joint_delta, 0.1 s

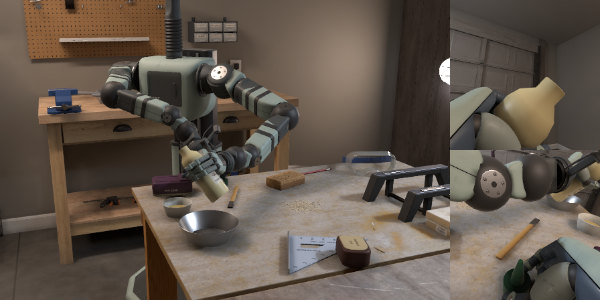R joints 85 -23 75 75 30 29 -13, 364 347 15, -23 58 -78, 93 38 0, 17, tips 12 18 104, 13 57 105, 5 38 53, -9 37 47. L joints 43 68 114 89 -30 9 -56, 641 383 125, 81 -51 -30, -58 -58 -57, 21, tips 14 -13 103, 18 -55 107, 3 -39 105, -10 -42 101. Torso joints 707. Camera 1644 952 495, -88 -41 -26, -42 91 0

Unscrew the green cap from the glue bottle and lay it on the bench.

R501500500499500498500485t502520495i503480493m500500500r500500500 L501502500503502502499485t504454480i496541479m502516491r500503499
